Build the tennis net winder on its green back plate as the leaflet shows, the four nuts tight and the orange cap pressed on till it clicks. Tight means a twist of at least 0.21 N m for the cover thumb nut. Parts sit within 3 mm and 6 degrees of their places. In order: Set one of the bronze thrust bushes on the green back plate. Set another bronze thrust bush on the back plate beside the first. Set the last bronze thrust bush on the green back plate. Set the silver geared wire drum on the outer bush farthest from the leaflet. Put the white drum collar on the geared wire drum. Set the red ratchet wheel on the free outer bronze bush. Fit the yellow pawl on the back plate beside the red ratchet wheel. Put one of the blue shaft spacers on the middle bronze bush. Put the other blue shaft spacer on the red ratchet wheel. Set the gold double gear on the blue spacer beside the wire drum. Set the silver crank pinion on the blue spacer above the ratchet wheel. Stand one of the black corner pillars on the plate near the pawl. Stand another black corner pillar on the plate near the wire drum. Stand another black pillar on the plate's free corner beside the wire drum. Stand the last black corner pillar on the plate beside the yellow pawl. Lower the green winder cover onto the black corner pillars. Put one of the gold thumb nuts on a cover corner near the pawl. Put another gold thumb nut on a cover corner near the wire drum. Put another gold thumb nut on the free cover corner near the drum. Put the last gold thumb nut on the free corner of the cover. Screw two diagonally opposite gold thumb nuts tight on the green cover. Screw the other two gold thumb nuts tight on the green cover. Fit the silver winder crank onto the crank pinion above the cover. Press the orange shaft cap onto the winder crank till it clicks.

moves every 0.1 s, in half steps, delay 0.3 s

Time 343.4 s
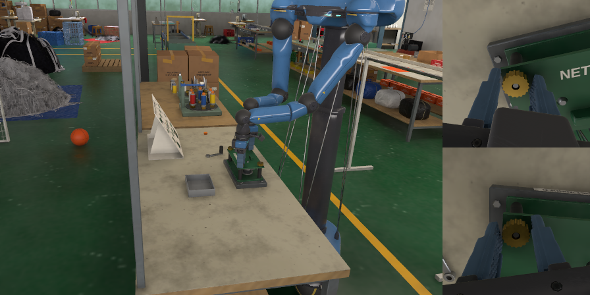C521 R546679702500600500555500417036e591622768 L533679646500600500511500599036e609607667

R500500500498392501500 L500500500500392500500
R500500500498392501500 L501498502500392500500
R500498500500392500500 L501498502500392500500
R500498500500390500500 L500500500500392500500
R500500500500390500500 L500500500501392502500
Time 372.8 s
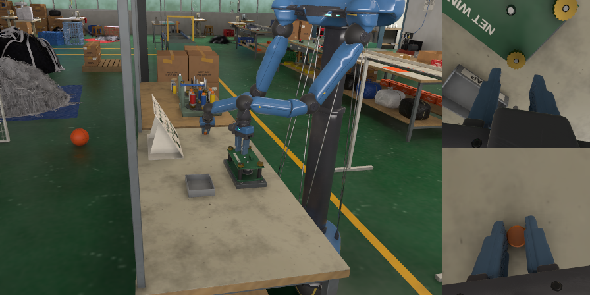C521 R484701821489583554598500521023e560619768 L533662646499600500567501425036e610607667

R504452418492474491500
R504454406491470489500
R503458402489468490500
R502462400489468490500
R501462398490468492500
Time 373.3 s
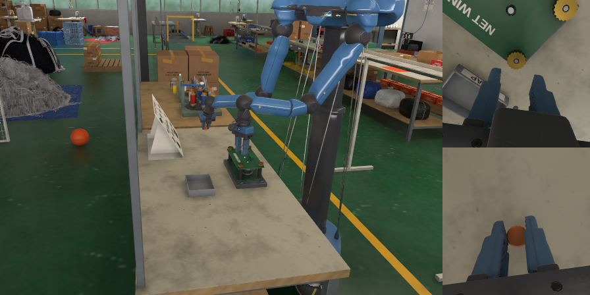C521 R484689809486586548594497534023e569621764 L533662646499600500567501425036e610607667

R501462398490466492500
R501462398490466495500
R504462399490466495500
R510464400491464496500
R512466401492464498500
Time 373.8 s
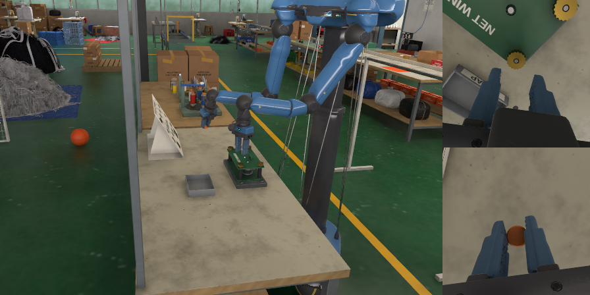C521 R484677781480591535579494561023e576622761 L533662646499600500567501425036e610607667

R516470406492464498500
R521474408492464498500
R526478412493464500500
R531478416494464501500
R536482417494464501500
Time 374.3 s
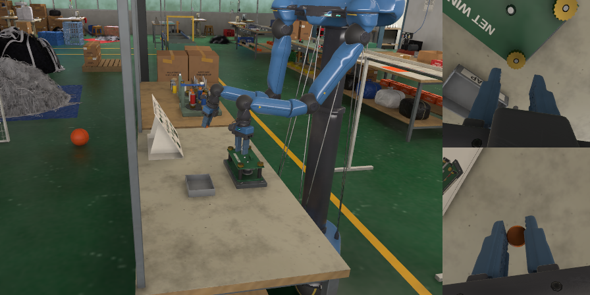C521 R487667754473594520554498584023e580622759 L533662646499600500567501425036e610607667

R540484419495464503500
R543486425496464505500
R547490427494466506500
R551494429494466506500
R554496432495464508500
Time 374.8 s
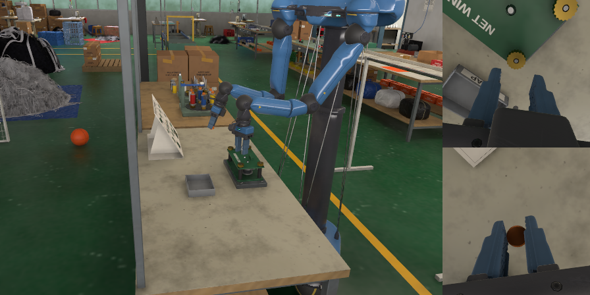C521 R495662731467594505522502597023e586623761 L533662646499600500567501425036e610607667

R558496434496464509500
R561498435497464511500
R562500436497466511500
R562500436497466511500
R562500436497466511500
